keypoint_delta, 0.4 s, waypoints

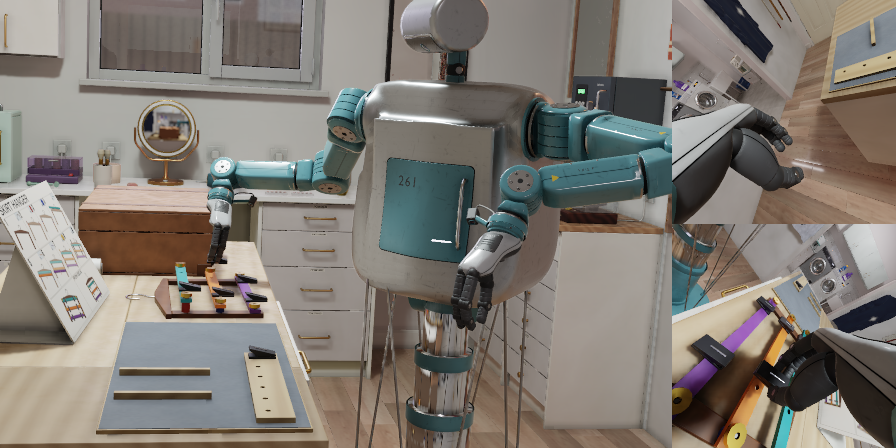R -276 443 2236, -20 98 -7, 15 -4 -99, 19, tips 15 30 124, 24 64 125, 6 65 125. L 236 358 1414, 0 100 -1, 59 0 81, 34, tips 15 -22 124, 23 -72 125, 7 -72 125. Base. Camera 530, 1 15 99, 100 -5 0

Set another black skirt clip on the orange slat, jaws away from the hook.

R500510500502499485498501515t501512496i499494498m500494498 L499500500498500495503500503t500501500i501501500m500500500 B500500500
